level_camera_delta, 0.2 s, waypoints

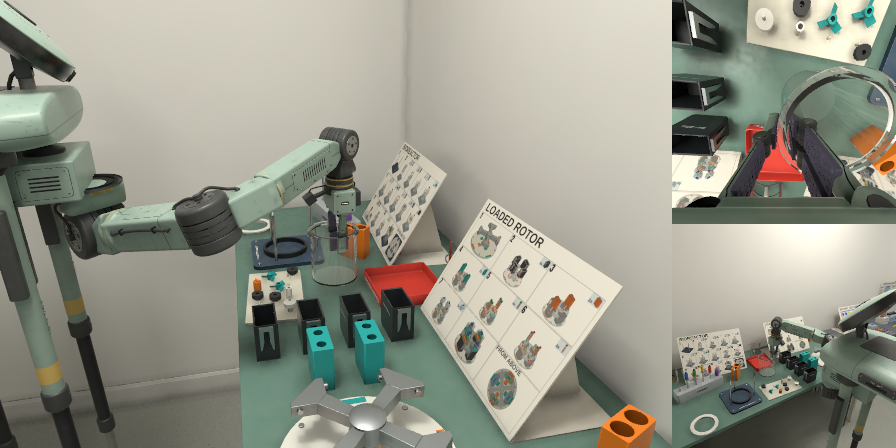R -4 477 1089, -1 100 3, -29 -3 96, 12. Base. Camera 624, -1 36 93, 100 3 0

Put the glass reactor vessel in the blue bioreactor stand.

R487442525501500500488 B500500500
